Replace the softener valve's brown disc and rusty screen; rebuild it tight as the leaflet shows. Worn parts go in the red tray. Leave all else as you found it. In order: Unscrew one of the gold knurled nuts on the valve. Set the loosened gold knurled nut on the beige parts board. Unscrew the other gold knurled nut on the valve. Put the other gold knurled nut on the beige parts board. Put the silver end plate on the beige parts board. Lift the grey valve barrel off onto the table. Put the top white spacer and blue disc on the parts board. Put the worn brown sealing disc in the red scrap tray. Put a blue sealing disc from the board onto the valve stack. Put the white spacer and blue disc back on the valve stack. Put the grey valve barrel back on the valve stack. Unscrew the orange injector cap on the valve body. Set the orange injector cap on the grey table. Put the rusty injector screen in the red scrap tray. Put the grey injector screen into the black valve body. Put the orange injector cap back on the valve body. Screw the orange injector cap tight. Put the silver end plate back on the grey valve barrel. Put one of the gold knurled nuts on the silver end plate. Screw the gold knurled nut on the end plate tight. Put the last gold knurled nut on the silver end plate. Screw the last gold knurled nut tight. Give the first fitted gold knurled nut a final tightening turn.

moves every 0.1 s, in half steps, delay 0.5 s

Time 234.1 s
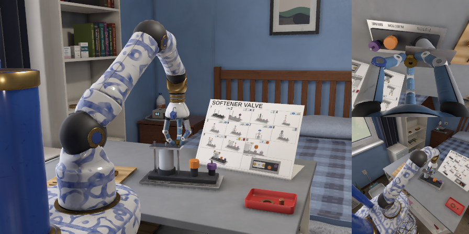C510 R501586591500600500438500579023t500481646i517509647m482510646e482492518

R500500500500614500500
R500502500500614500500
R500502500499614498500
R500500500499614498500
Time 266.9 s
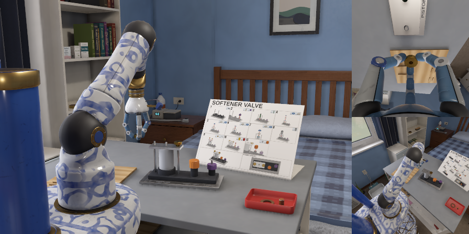C510 R465581599500600500435501424024t500481646i518511646m483509646e476493523

R509500498
hold
hold
hold
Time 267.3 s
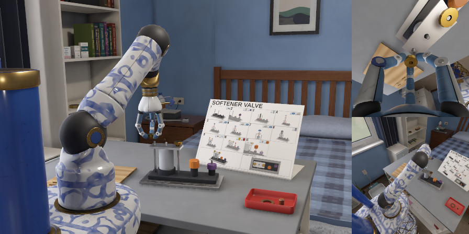C510 R478581597500600500500500400024t500481646i518511646m483509646e487496519

R500500500
hold
R500502500
R500506500
R500508500
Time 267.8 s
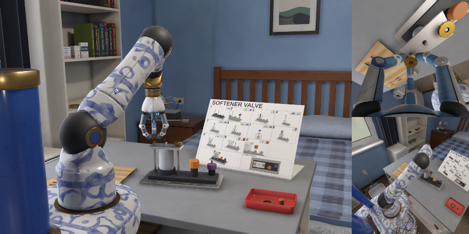C510 R479581597500600500505500400024t500481646i518511646m483510646e488497519

R499508498
R499508498
R500508500
R500508500
R502508499
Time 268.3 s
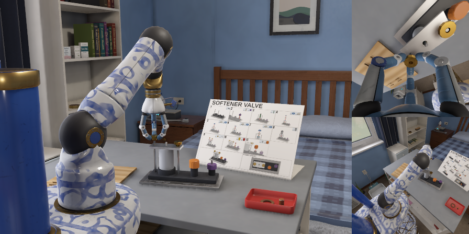C510 R479582597500600500504500400024t500481646i518511646m483510646e488497519

R502506499
R500506500
R500506500
hold
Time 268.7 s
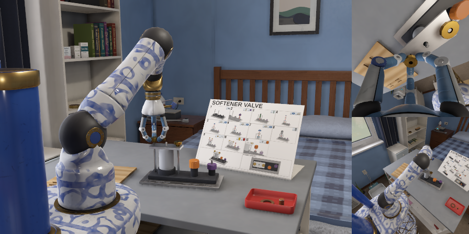C510 R479584597500600500504500400024t500481646i518511646m483510646e488498520

hold
R500502500500546500500e494496499
R502502499500594500500
R502502499500612500500
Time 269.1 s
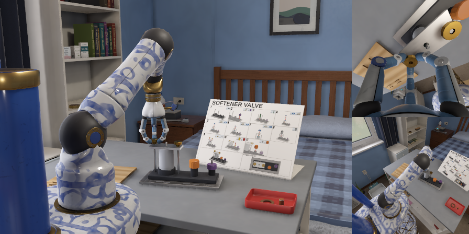C510 R479586597500600500504500400024t500481646i518511645m483510646e488498520

R502502499500614500500
R502500499500614500500
R502500499500614500500
R500502500500614500500
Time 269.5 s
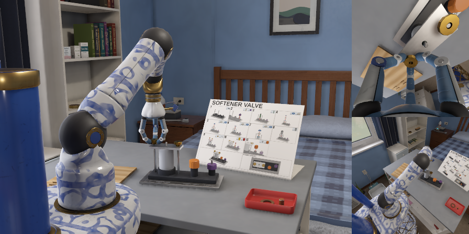C510 R479586597500600501471501404024t500481646i518510645m483510646e487497520

R500502500500614500500
R499500498498614501500
R499500498498614501500
R499502498500614500500
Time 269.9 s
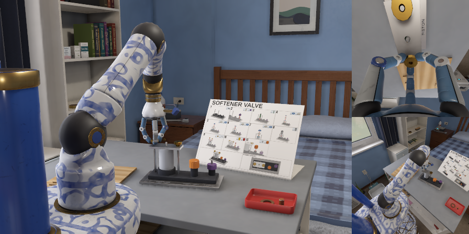C510 R479586597500600501409501458024t500481646i518510645m483510646e480493521

R499502498500612500500i480490489m518486489
R499500498500612500500
R499502498500614500500
R499502498500614500500
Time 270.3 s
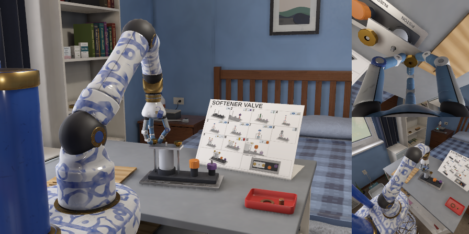C510 R479586597500600500409500541024t500481646i518510645m483510646e474491522

R498502501500614500500
R498502501500614500500
R498502501501614502500
R498502501501614502500
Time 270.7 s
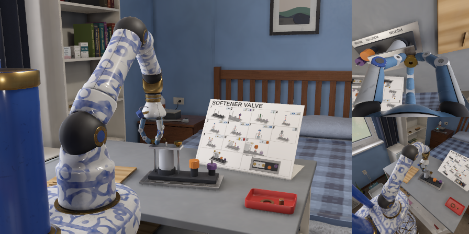C510 R479586597501600501470500595024t500481646i518511645m483509646e468490523

R498502501500614500500
R498502501500614500500
R498502501500612500500
R498502501500612500500e479502506
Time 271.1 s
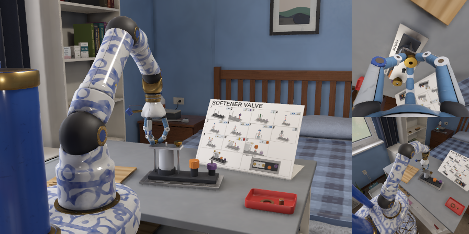C510 R479586597500600500552500586024t500481646i517511645m482509646e462489525

R498502501500614500500
R500502500500614500500
R501502502499614498500
R501502502499614498500
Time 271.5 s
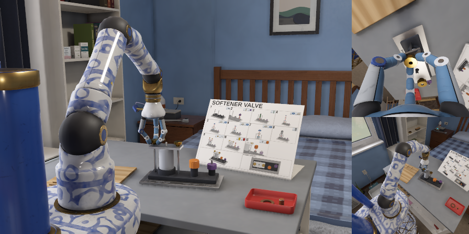C510 R479586597500600501596500528024t500481646i517511645m482509646e458489526

R500502500502614499500
R500502500502614499500
R500502500500614500500
R500502500500612500500
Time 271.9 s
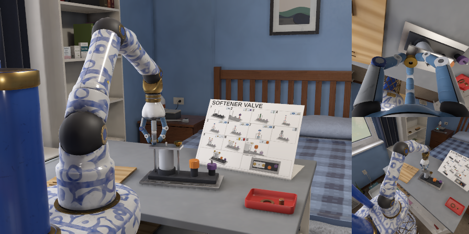C510 R479586597500600500578501438024t500481646i517511645m482509646e452490528

R502502499500606500500e467516513
R502502499500568500500
R500502500
hold
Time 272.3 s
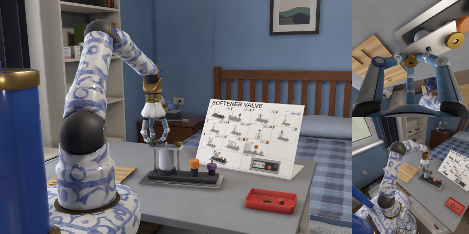C510 R479586597500600501505501400024t500481646i518511645m483509646e446492530

Ri481489490m519488489
Rt500512494i485491492m515491492
Rt500504498i495497498m505497498e494504505
R499502498497496500500t500499500i500501500m499500500
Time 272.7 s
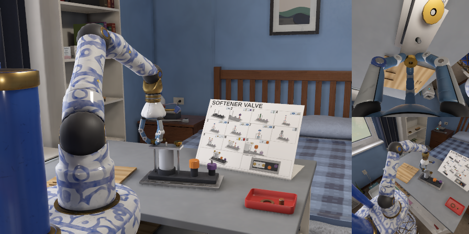C510 R479586597500600501456501410024t500481646i518511645m483509646e441494531

R499502498499492498500t500499500i501501500m499500500e491506504
R502502499500482500500t500499500i501501500m498501500e492504503
R500502497500444500500t500498500i502501500m498501500
R500500500500404500500t500495500i504502500m496503500
R500498500500384500500t500493500i505502500m496503500
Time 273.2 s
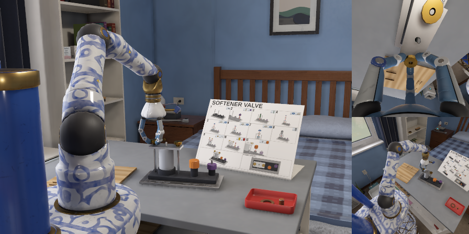C510 R479586597500600501456501410025t500480646i518511646m482510646e440494532

R500498500500380500500t500495500i503501500
R500500500500382500500
R500498500500382500500i500500501
R500498500500382500500
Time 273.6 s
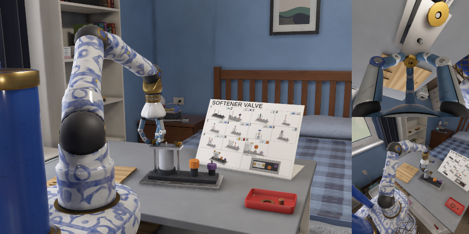C510 R479586597500600501484501401030t500478646i520512646m480511646e442493531

R500500500500382500500
R500498500500382500500
R500498500500382500500
R500500500498382501500
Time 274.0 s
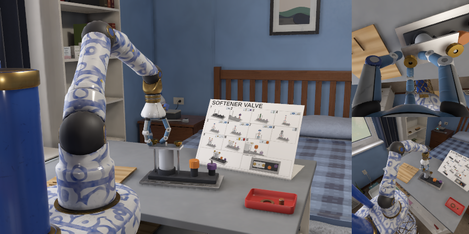C510 R479586597500600501566501425039t500472646i524514646m476513646e448491529

R500500500498382501500i501500500
R502500499500382500500
R502498499500382500500
R500498500500384500500
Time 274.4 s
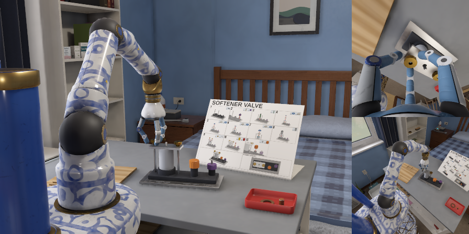C510 R479586597500600501600500503040t500472646i524514647m476513646e454489527

R500500500500382500500
R500500500500382500500
R500498500500382500500
R500498500500382500500
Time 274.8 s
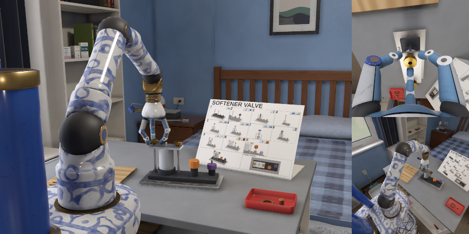C510 R479586597500600501569499572040t500472646i524514647m476513646e458489526

R500500500500382500500
R500500500500382500500
R500500500499382498500
R500500500499382498500
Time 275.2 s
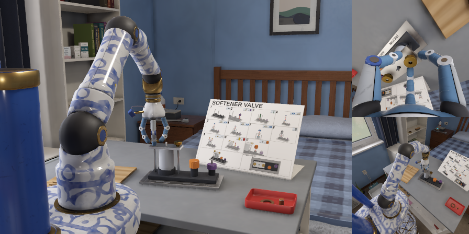C510 R479586597500600501488499599040t500472646i525514647m476513646e464489524

R500498500500382500500
R502498499500384500500
R500500497500382500500
R499500498500382500500
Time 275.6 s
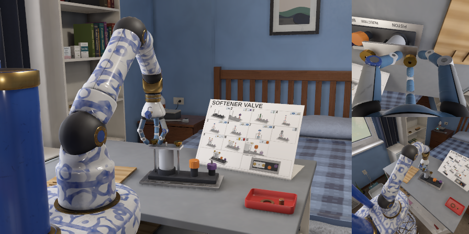C510 R479586597500600501411500545040t500472646i525514647m476513646e471490523

R500500500500382500500
R500500500500382500500
R500498500500390500500
R500500500500432500500
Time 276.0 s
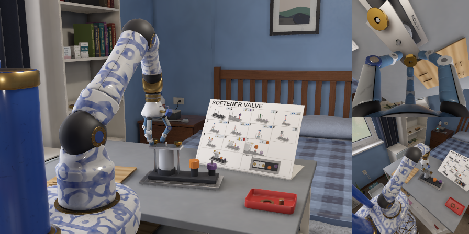C510 R479586597501600501408501460040t500472646i525514647m476513646e478492521

R500500500500476500500
R500500500500496500500
hold
Rt500502501i497499500m502499501
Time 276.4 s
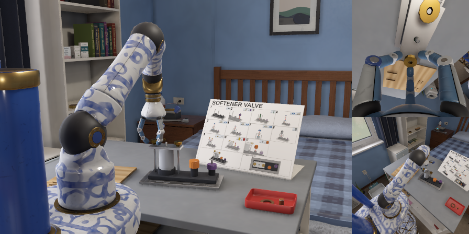C510 R479586597501600500463501407040t500472646i525514647m476513646e482494520

R500500500500502500500t500504501i495498500m504498501
Rt500504500m504498500
R501498502500504500500t500506500i495497500m505497500
Rt500506500i495497500m505497500
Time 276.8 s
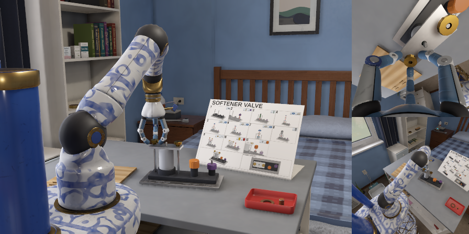C510 R479586597501600500493500400040t500472646i525514647m476513646e484496520

R500500500500504500500t500505500i495497500m505498500
R500500500500504500500t500506500i499500500m500500499
R500500500500506500500t500504498i495497497m506497497
R500500500500516500500t500510495i486492493m514492493
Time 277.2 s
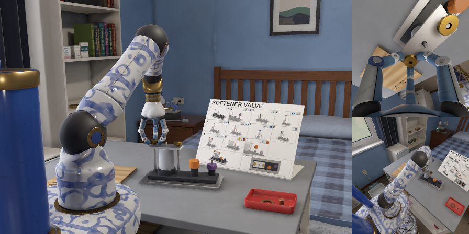C510 R479586597501600500491500400031t500476647i520512647m480511647e484496520

R499500498500554500500t500515492i478488488m522487488
R500500500500594500500t500517491i476487486m523486486
R500500500500614500500m522486487
R502500499500618500500i477489486
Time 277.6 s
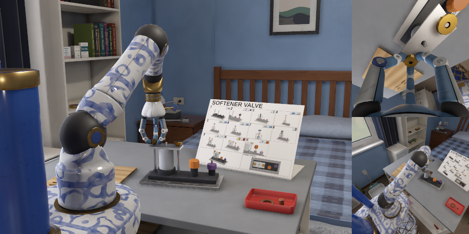C510 R479586597500600500488500401026t500481647i519511647m481511647e484495520

R502498499500618500500i477489487
R500498500500618500500
R499498498500618500500
R499500498500618500500
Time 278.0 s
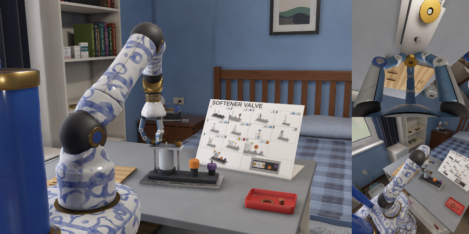C510 R479586597500600500434500424023t500482646i518509646m483511646e480493521

R500500500500618500500
R500498500500618500500
R499498498500618500500
R499500498500618500500
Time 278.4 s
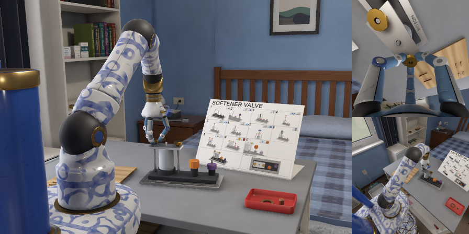C510 R479586597500600500400500503023t500482646i517509646m483510646e474491522

R500500500500618500500
R500498500500616500500
R500498500500618500500
R498500501500618500500
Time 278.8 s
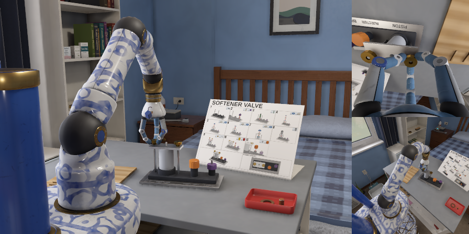C510 R479586597500600501438500579023t500482646i517509646m483510646e468489523

R498498501500618500500
R500498500500618500500
R500500500500618500500
R500500500500618500500i477490487
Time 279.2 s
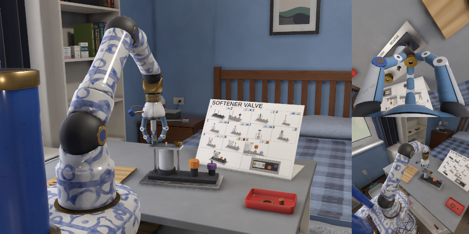C510 R479586597500600501521499598023t500482646i517509646m483510646e462489525

R500498500500618500500
R500498500500618500500
R500500500500618500500
R500500500500616500500
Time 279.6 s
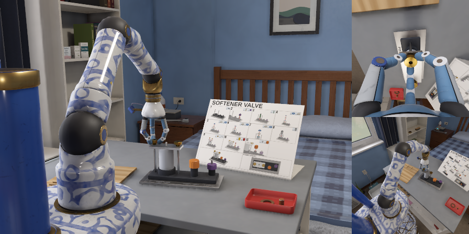C510 R479586597500600501589500546023t500482646i517509646m483510646e456489526

R500498500500618500500
R500498500499618498500
R500500500499618498500
R500498500500618500500
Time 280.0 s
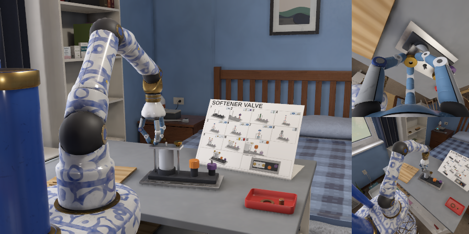C510 R479586597499600501592501461023t500482646i517510646m482510646e450490528

R502498499500618500500
R502500499500610500500
R499498498500568500500
R499498498500524500500
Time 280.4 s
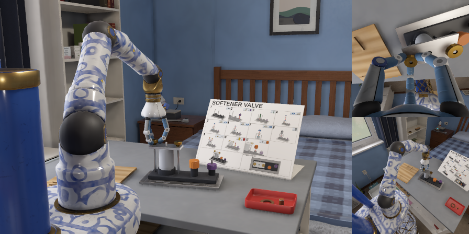C510 R479586597500600500529500404023t500482646i517510646m482510646e444492531

hold
hold
Rt500513494i482491491m517490491
R499498498500496500500t500504498i494497497m506496497
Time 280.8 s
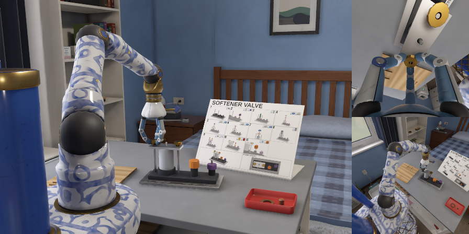C510 R479586597499600501458500409023t500482646i517510646m482510646e440495532

R499498498500492500500t500499500i501500500m499500500
R499500498500484500500t500499500i501501500m499501500
R499500498500446500500t500499500i501501500m499502500
R499500498500404500500t500498500i501501500m498502500
R500498500500386500500t500495500i505502500m495503500
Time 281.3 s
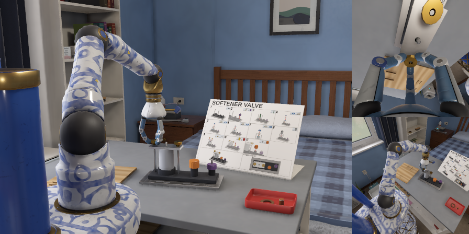C510 R479586597499600501457500410024t500481646i517510647m482510647e440495532

R500498500502382499500t500493500i506503500
R500500500502382499500t500495500i504502500m497502500
R502498499500382500500
R503498500500382500500
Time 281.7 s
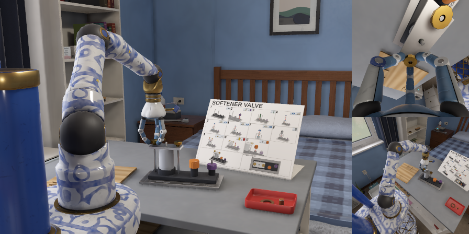C510 R479586597500600501484500401029t500478647i519512647m480511647e441494532

R500500500500382500500
R500500500500382500500
R500500500500382500500
R500500500500382500500
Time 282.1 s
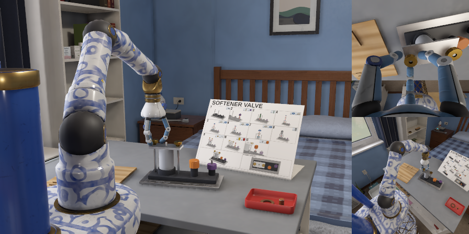C510 R479586597500600501566501425040t500472647i524514647m476513647e446491529

R500498500500382500500
R500498500498382501500
R502500499498382501500
R500500500500382500500
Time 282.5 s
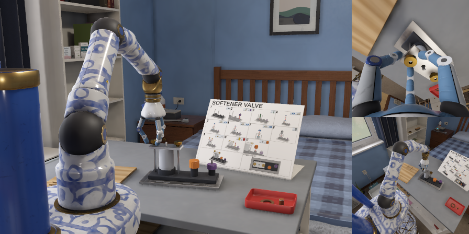C510 R479586597500600501599500514040t500472647i524514647m476514647e454489527

R500500500500384500500
R500498500500384500500
R500500500500382500500
R500500500500382500500
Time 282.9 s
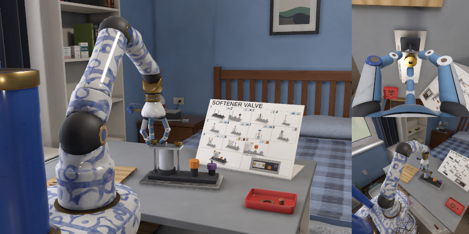C510 R479586597500600500552500586040t500472647i524514647m476514647e460489525

R500500500500382500500
R500500500500382500500
R500500500500382500500
R500500500500382500500
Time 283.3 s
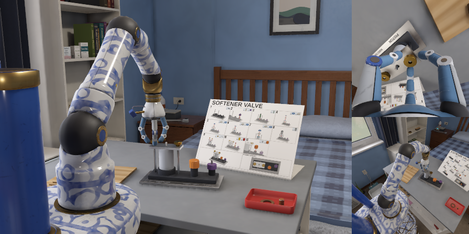C510 R479586597500600501467499594040t500472647i524514647m476514647e466489524

R502500499500382500500
R500500500500382500500
R500500500500382500500
R499498498500382500500
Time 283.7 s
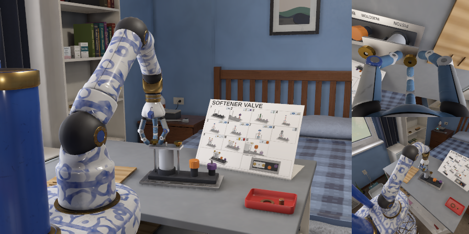C510 R479586597500600501406500535040t500472647i524514647m476514647e472491523

R499500498500382500500
R500500500500382500500
R500500500500390500500
R500500500500432500500
